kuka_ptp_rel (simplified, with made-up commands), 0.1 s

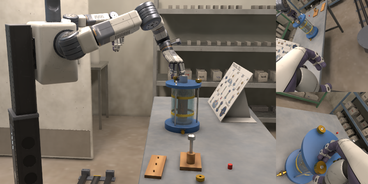R joints 113 15 -126 77 94 -95 137, 616 -179 250, 0 0 -100, 12 -99 0, 35, tips 15 22 125, 24 72 125, 6 72 125, -10 40 62, -22 40 56. L joints 110 53 -114 45 140 -102 -101, 565 457 332, 0 0 -100, 11 99 0, 39, tips 15 -20 125, 23 -73 125, 7 -74 125, -10 -40 66, -21 -39 59. Torso joints 734. Base. Camera -369 -1624 577, 46 86 -23, 88 -47 0

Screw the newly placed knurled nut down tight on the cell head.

R: PTP_REL {A1 0.24, A2 3.27, A3 1.07, A4 4.51, A5 -5.28, A6 3.74, A7 -6.36}
R: GRIP(34.6)
R: SET_little({little_x 0.2, little_y 0.8, little_z 1.0})
L: PTP_REL {A1 0.00, A2 -0.04, A3 0.00, A4 -0.06, A5 0.01, A6 -0.03, A7 -0.01}
L: GRIP(38.7)
